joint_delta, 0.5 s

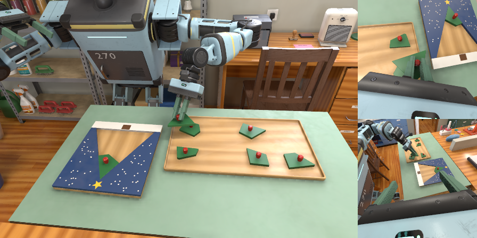R joints 94 40 -18 121 -73 88 -10, 412 -129 343, 15 85 -51, 99 -10 13, 110. L joints 98 86 -73 132 -110 55 30, 471 334 90, 57 -24 -78, -38 -93 1, 15. Torso joints 396. Base. Camera 1134 442 593, -78 -13 -61, -13 99 -4

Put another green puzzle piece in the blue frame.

R497500500500500499499500 L540320471539305746899485 B500500500
